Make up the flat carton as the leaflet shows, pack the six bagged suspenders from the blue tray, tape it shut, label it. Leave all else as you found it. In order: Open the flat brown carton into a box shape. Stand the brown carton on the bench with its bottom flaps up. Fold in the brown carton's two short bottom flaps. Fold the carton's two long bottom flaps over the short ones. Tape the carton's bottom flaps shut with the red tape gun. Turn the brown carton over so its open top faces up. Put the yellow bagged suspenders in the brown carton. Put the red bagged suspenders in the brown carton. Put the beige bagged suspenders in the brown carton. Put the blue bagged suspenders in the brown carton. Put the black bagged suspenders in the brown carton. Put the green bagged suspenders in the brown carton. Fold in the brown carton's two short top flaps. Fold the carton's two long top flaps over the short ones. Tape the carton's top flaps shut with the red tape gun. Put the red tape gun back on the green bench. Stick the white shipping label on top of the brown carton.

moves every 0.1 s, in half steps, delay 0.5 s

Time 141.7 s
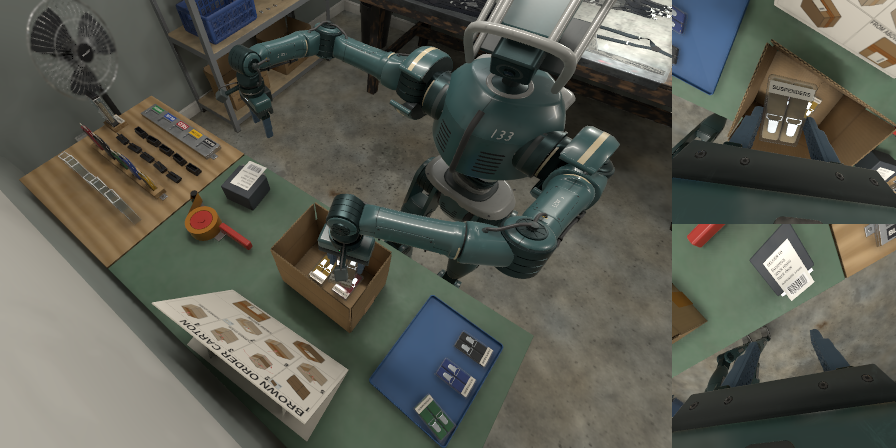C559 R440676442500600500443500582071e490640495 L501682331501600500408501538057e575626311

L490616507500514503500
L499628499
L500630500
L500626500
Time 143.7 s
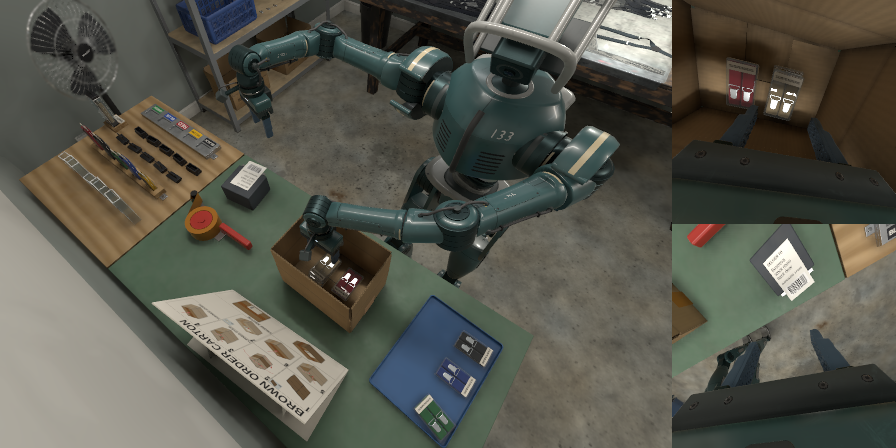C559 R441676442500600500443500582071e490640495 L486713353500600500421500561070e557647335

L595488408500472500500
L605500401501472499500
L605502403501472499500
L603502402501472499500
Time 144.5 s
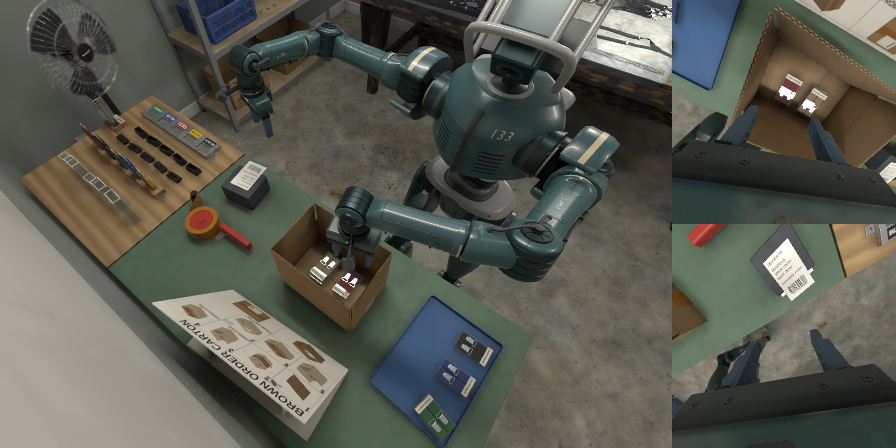C559 R441676442500600500443500582071e490640495 L506685335499600500408499539070e576626310

L602514406500468500500e612508473
L594532412499464499500
L583552421500458497500
L572578433501450499500
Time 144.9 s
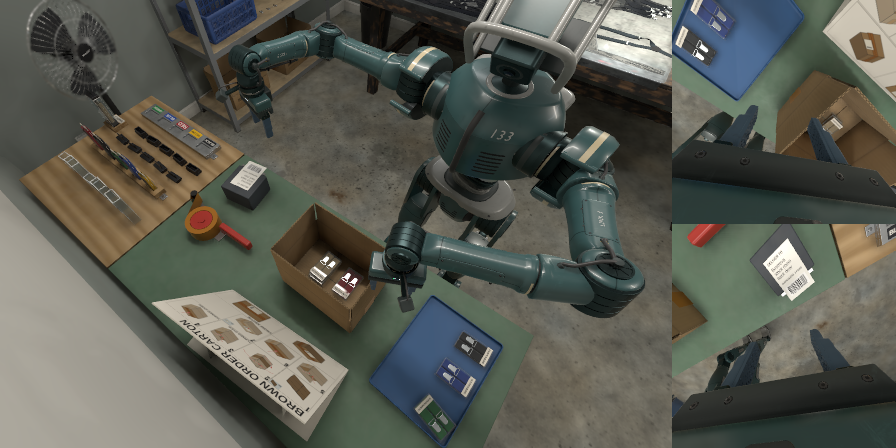C559 R440676442500600500443500582071e490640495 L528685315499600500402499519070e600625295

L564594439500444500500
L557604447500440500500
L552604450499438499503
L545602457499436499500e524532500
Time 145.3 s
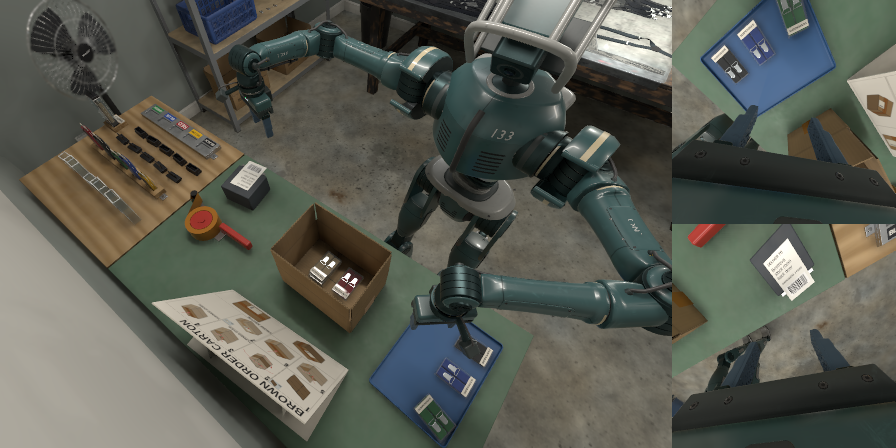C559 R441676442500600500443500582071e490640495 L551690294499600500400499492070e623627288

L538592464499440501500e516526501
L523558478499462501500
hold
L500500500500498500500
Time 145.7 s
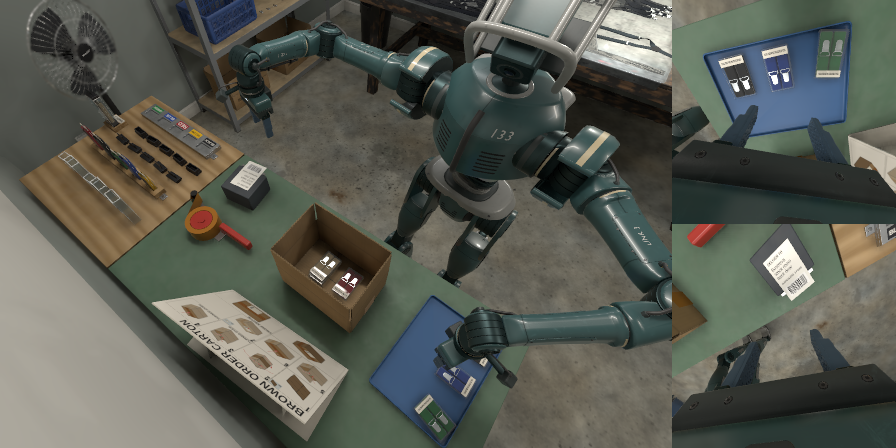C559 R441676442500600500443500582071e490640495 L563707283500600501410500457070e635636287

hold
L501504501
L504524501500498500500
L508548500500496500500
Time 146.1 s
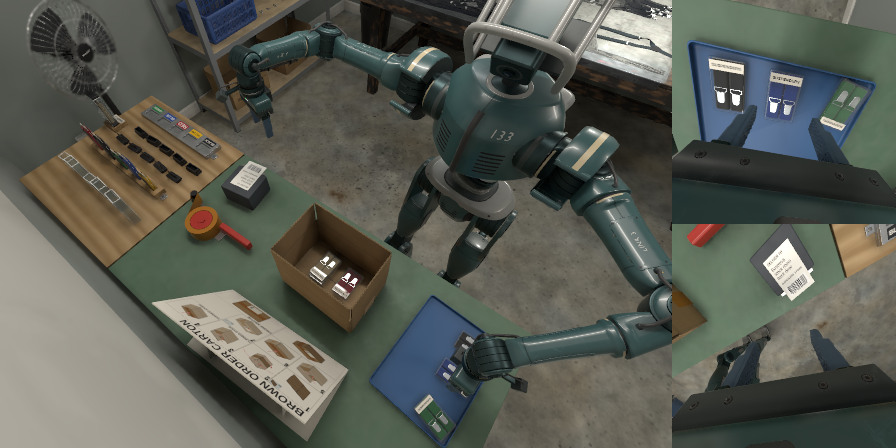C559 R441676442500600500443500582071e490640495 L571725275500600500433500426073e639642287

L508556500
L504550498
L500544500
L500538500
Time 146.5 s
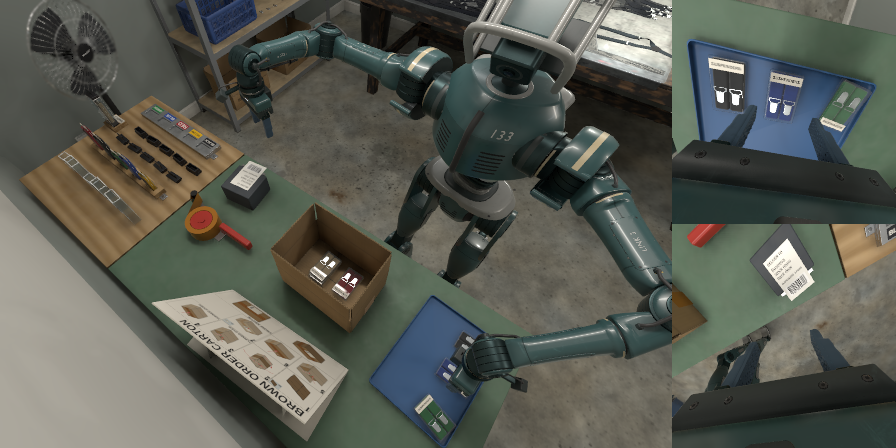C559 R440676442500600500443500582071e490640495 L571726275500600500434500425073e639642287

L499524501
L500508500
hold
L500500500500500500481
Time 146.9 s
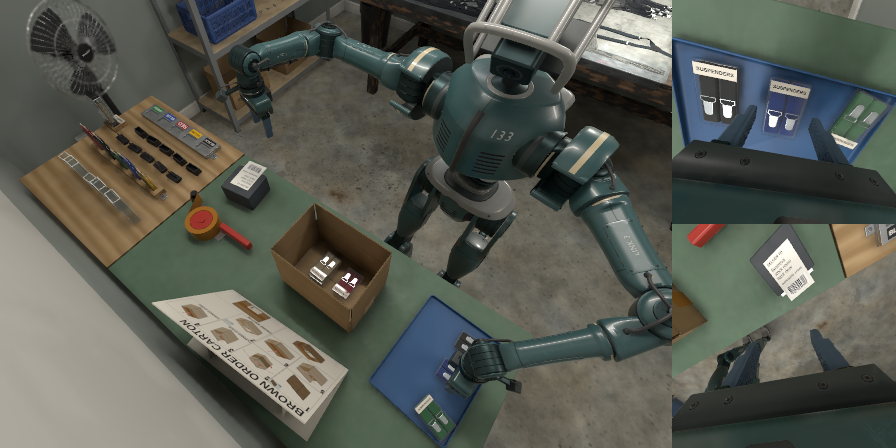C559 R440676442500600500443500582071e490640495 L573735275500600500435500424073e637646287

hold
L500500500
hold
hold
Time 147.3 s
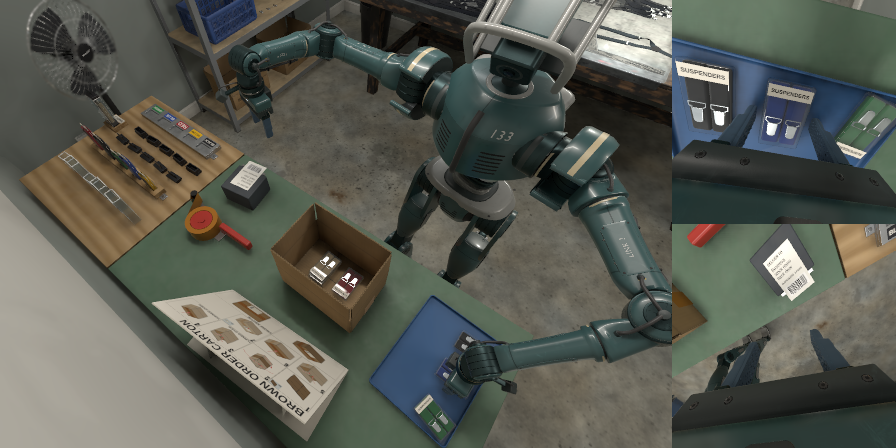C559 R440676442500600500443500582071e490640495 L572741275500600500435500424073e636648287

hold
hold
hold
L500478500
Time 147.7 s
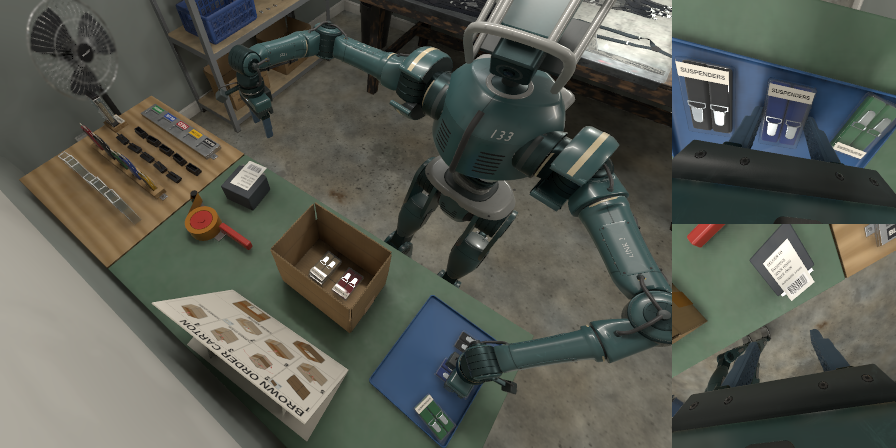C559 R440676442500600500443500582071e490640495 L572741275500600500435500424058e636648287

L500454500
L497422503500504500500
L493400507500512500500
L481392518500532500500e504456501
L469396531501550499500
L458400540500560497500
L454402544500560500500
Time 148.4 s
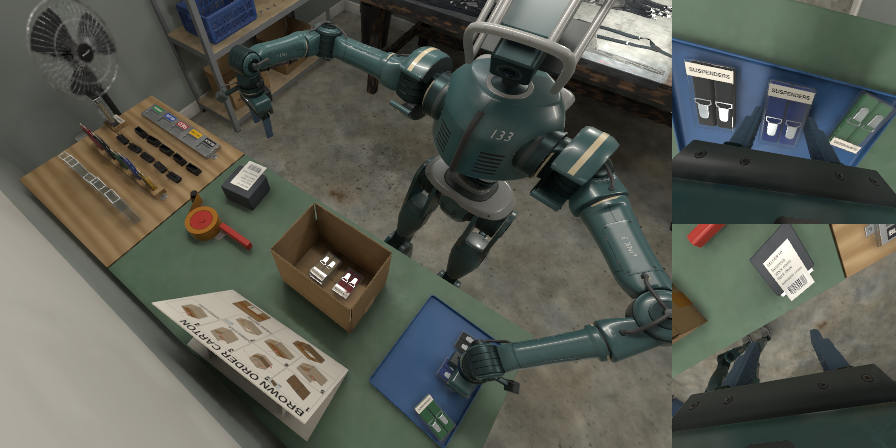C559 R440676442500600500443500582071e490640495 L572736275500600500435500424057e637647287

L448398548500556500500
L444398555500554500500
L437410559501550499500e441458505
L431428567501548499500e428458510
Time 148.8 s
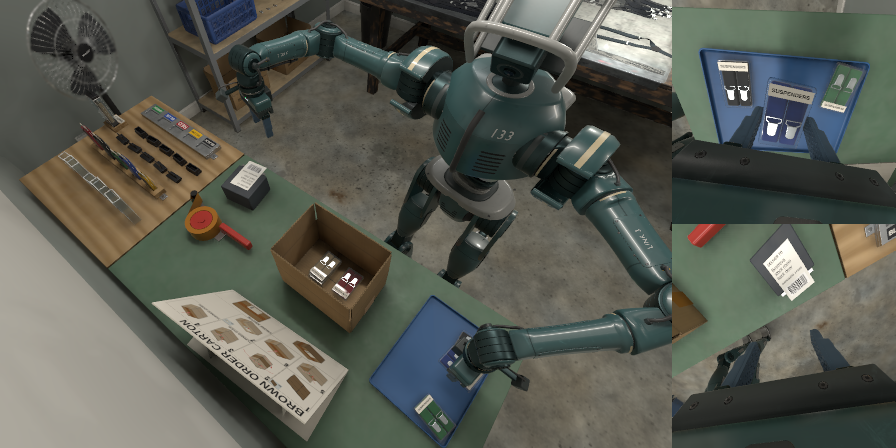C559 R441676442500600500443500582071e490640495 L569715279500600500421500439057e639638287

L420450576500544500500
L413468583500540500500
L405486589500538500500
L402496592501536501500
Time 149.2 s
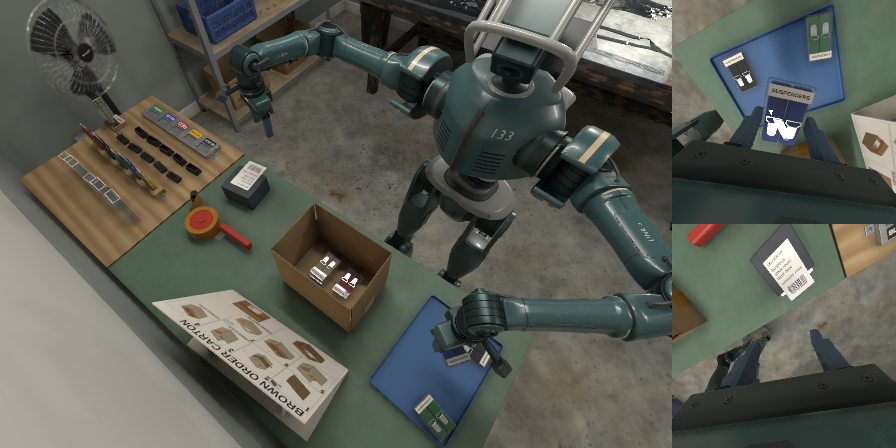C559 R441676442500600500443500582071e490640495 L558694289500600500403500477057e632631287

L402502592501536501500
L402502592501536501500
L404504593499536501500
L406510590499534501500
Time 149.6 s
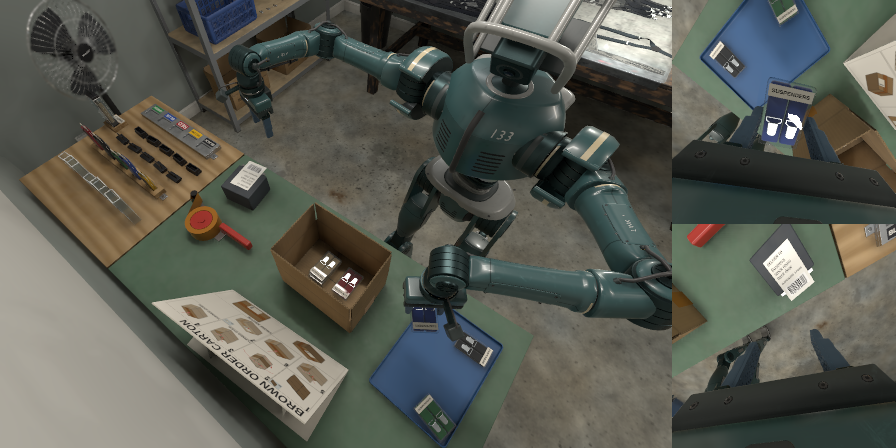C559 R441676442500600500443500582071e490640495 L544683302500600500400500506057e614624290

L421532574501530501500
L444558552501526501500
L471590522500520503500
L490616505499514501500e483552506
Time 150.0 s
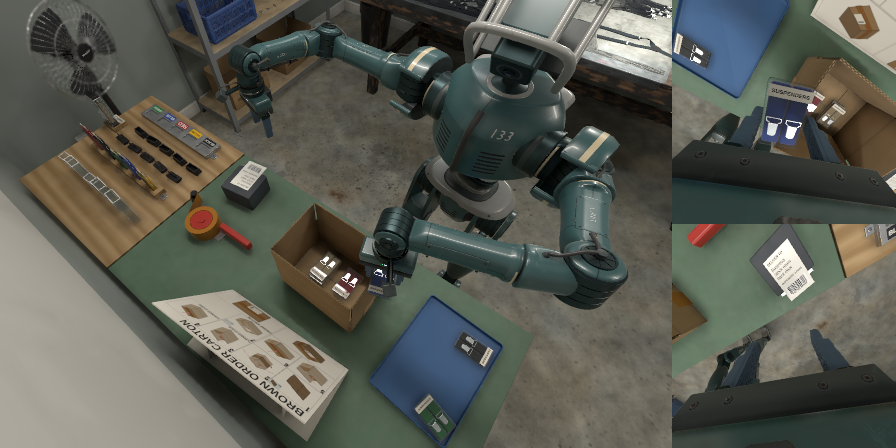C559 R440676442500600500443500582071e490640495 L524682321501600500405501532057e591624299

L498632496
L500634497
L500630500
L500618500
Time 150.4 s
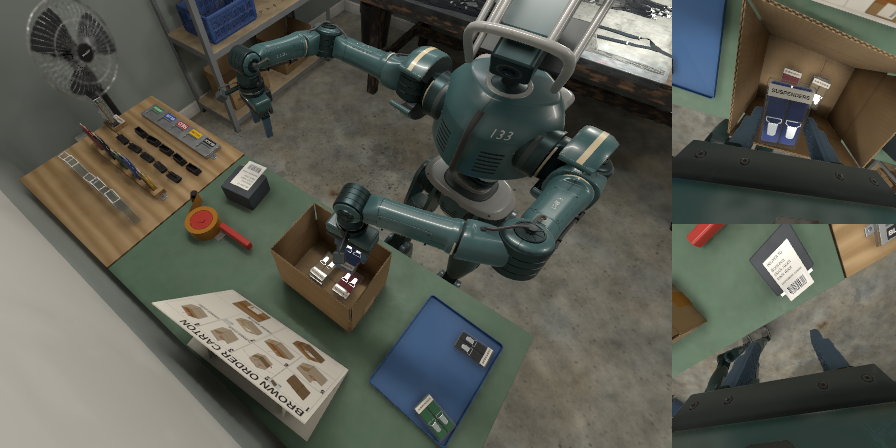C559 R440676442500600500443500582071e490640495 L505688339501600500417500556057e574629312

L500588500
L500558500500502503513
L499526499
L501508499500500500500
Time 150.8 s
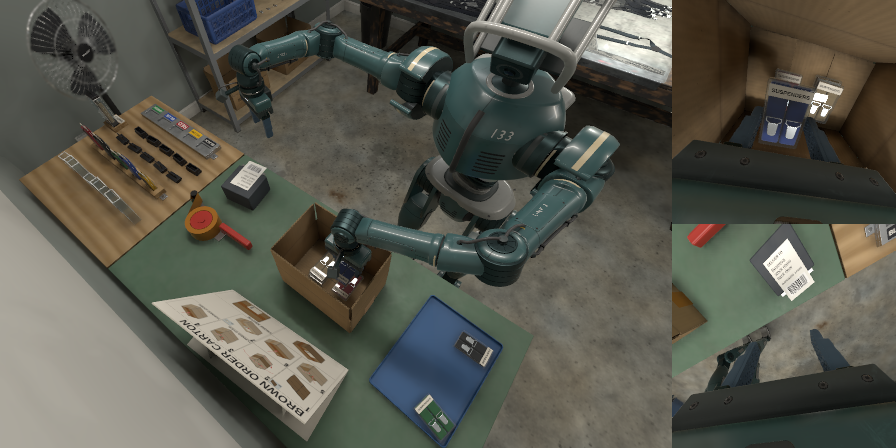C559 R440676442500600500443500582071e490640495 L504714340501600500421500561057e570641313

hold
L500490500
L500446500
L500394500
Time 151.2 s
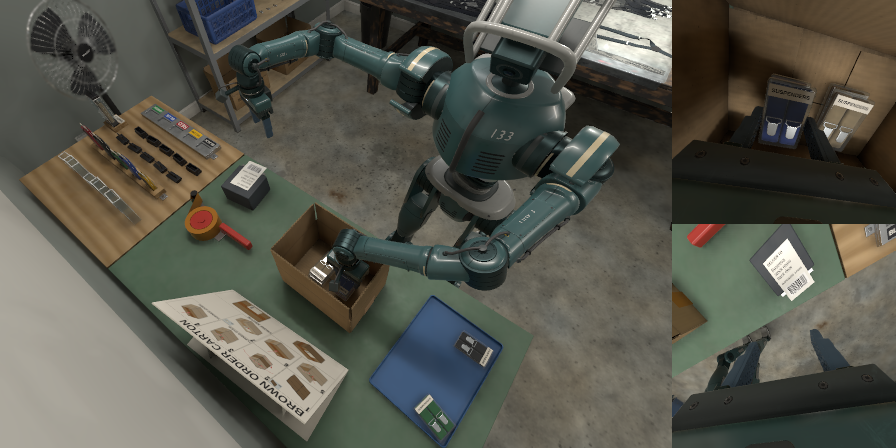C559 R440676442500600500443500582071e490640495 L504733340500600500421500561057e569652316

L500366500
L501364501
L503366500501494499500
L504372498501490499500
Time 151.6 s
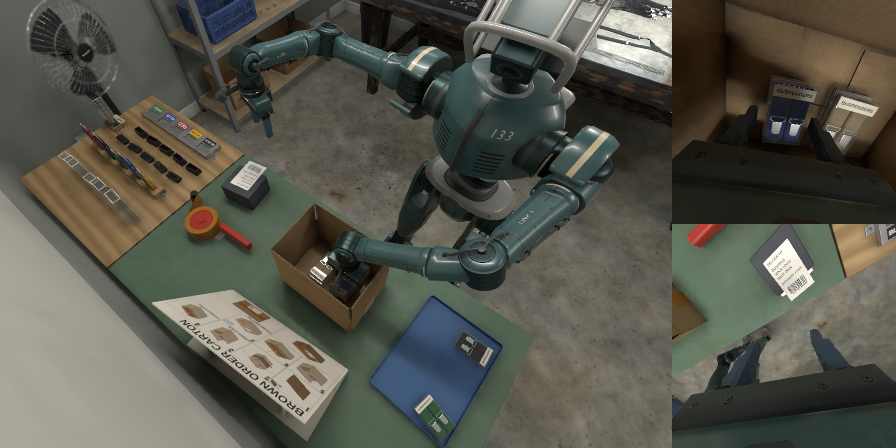C559 R440676442500600500443500582071e490640495 L504734340500600500421500561070e569653316

L523398486500482500500
L550428472499476499500
L583460451499470499500
L606482437501464499500
